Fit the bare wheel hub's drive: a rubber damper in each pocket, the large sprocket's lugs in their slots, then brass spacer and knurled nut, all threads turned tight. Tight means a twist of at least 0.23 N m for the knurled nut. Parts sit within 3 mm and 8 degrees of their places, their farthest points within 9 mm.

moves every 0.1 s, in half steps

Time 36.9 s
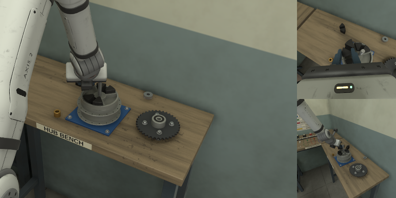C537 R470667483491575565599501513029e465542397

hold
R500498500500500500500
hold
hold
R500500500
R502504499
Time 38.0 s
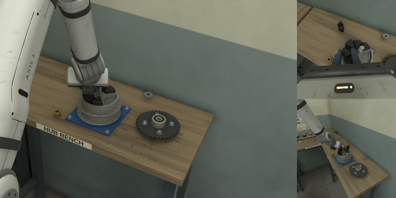C537 R471670482491575565599501512029e466544399

R500510500
R500510500
R500510500
R500512500
R500514500
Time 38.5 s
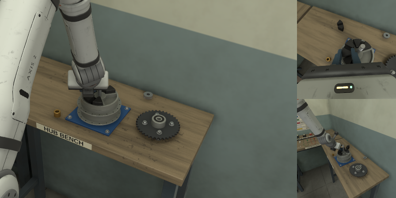C537 R472672482491575566599501512029e466546401

R498514501
R498516501498500501500
R500516500
R500512500
hold
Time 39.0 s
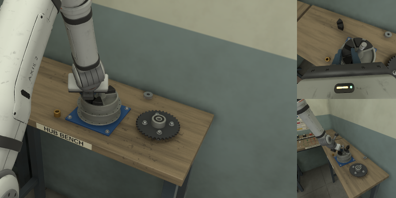C537 R472674482491575566599502512029e467547402

hold
R497504499498500501510
R497500499498500501507
hold
hold
hold
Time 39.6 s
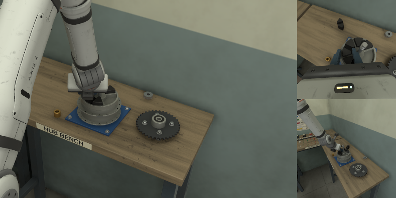C537 R471674482491575565599502512036e466547402

hold
hold
R500490500
R498476501
R492460506504496500500
R481448517509490500500
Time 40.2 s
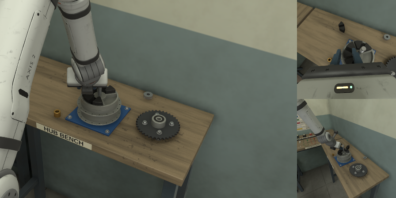C537 R470668483489574567599502514036e466545400

R472436541513482505500
R464432564515474509500
R465446581514468511500
R469468588507464510500
R473494588499462507500
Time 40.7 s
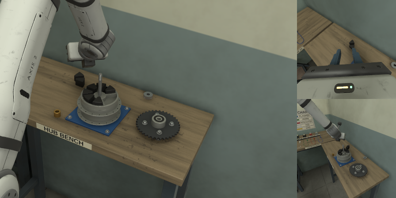C537 R461655503466566567592507540036e466546401

R477510582494464501500
R481528576489464494500
R484540573484466488500
R487560571480472478500
R490574568479476472500
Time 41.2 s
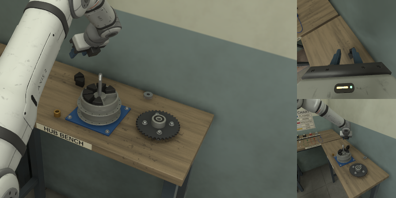C537 R457666523456578545576506564036e467568417

R495584554481484471500
R500586539484492474500
R501566522490496482500
R500542509496498491500
R501518502
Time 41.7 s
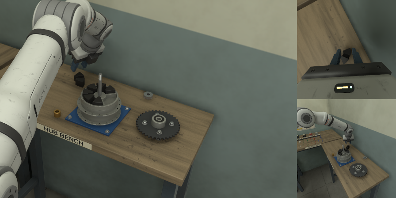C537 R456684530467588533572502569036e463591427

hold
hold
hold
hold
R499514498500500500509
R499530498
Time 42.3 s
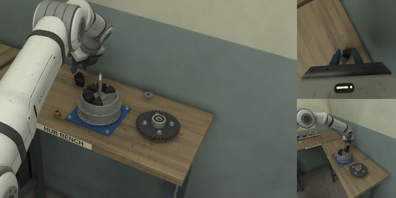C537 R456686530467588533572501569043e463592427

R500532500
R501524502
R500514500
R499512498
hold
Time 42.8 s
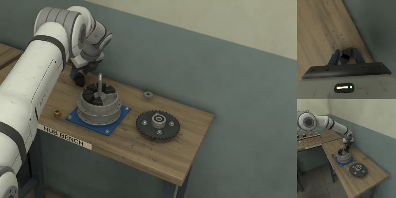C537 R456691530467588533572501569045e464596428

hold
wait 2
R500500500500500500494
hold
hold
R500500500500500500494
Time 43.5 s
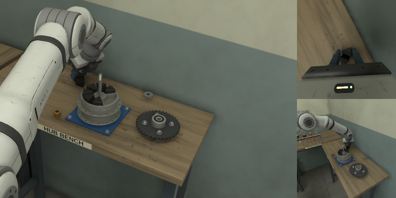C537 R456691530467588533572501569039e464597428

hold
R500498500500500500494
R500498500
R500498500500500500494
hold
R499500498500500500494
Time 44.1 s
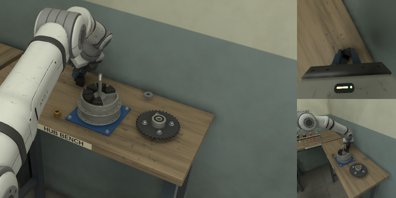C537 R456691530467588533572501569029e464597428

hold
R500498500
hold
hold
hold
R500484500
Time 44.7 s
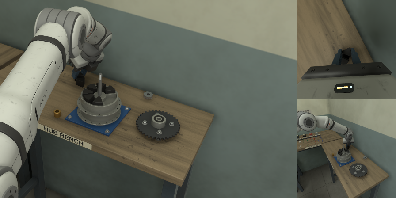C537 R456691530467588533572501569029e464597428

R504462498500504500500
R515432494500510500500
R529412485500518500500
R553412472500526500500
R576426458500532500500
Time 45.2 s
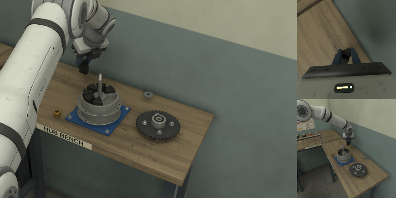C537 R461676528470588536579501562029e465580423

R587448445500536500500
R588466436500538500500
R580478424497540499500
R573484412497540499500
R559488400500538500500
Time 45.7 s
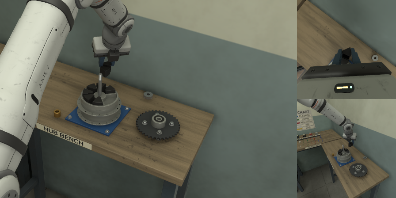C537 R484665509486588544596501528029e472558410

R546490395500534500500
R530498393497528499500
R516508401497522499500
R503518431500514500500
R494524466500506500500
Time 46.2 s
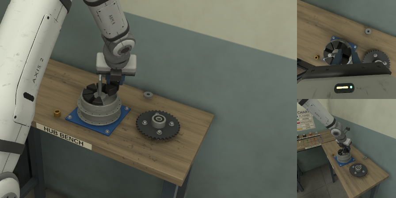C537 R492665484497588547600501504029e472544397

R495518489
R497508499
hold
hold
hold
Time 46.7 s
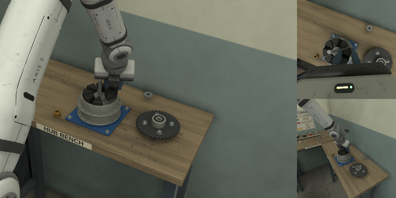C537 R491668482497589546600501504029e472545398

hold
R498504501
R495508502
R495510502
R496510502
R497510499
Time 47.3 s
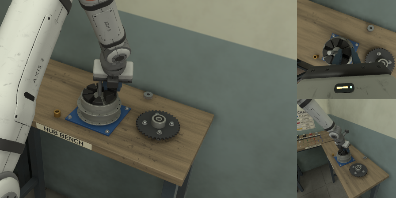C537 R490670483497589546600501504029e472546399

R499510498
R500510500501500502500
R500510500
R500510500
R499510498
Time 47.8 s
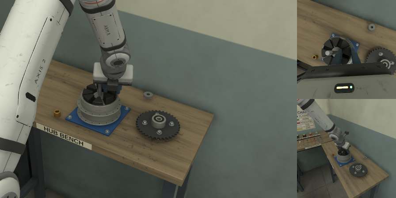C537 R490672483497588547600502504029e473547400

R499514498
R499518498
R500500500500500500500
hold
hold
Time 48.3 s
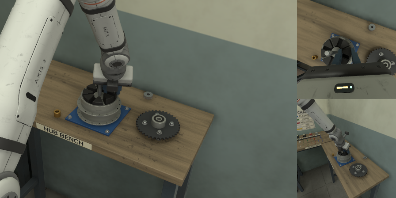C537 R490672483497588547600502503029e473547400

hold
hold
hold
R499498498500500500510
R501498497499500498507
hold
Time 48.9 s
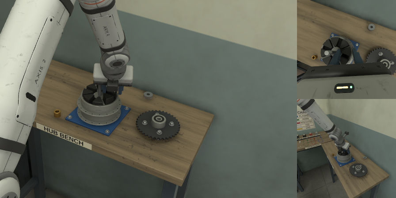C537 R490672483498588547600501503039e473547400

hold
hold
hold
R500486500
R500474500498498501500
R498474496494492496500
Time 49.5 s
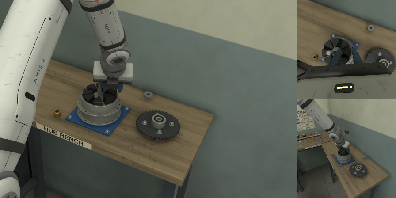C537 R490669483497588547600501504036e472546399

R499484494487482490500
R499492492478470485500
R500496491470460482500
R501500488466452482500
R501502487462446484500
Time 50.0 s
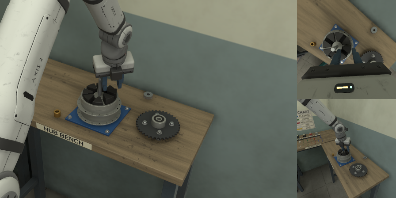C537 R490667481498596527594493534036e471547400

R498506486461444486500
R497510488466448491500
R499516492476462495500
R500522496486478497500
R500524496
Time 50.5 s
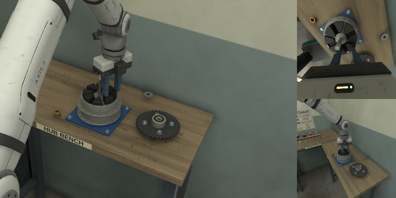C537 R490671478500600500573500568036e470554407

R499526498498498501500
R500530500
R500534500
R498526501
hold
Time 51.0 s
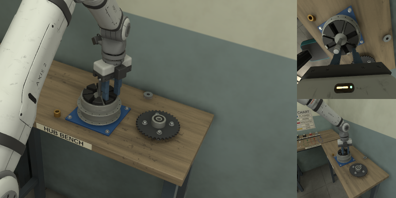C537 R490674478499600500572501569036e471556409

hold
R497510499
R499498498
R509482496
R525468493500500500500
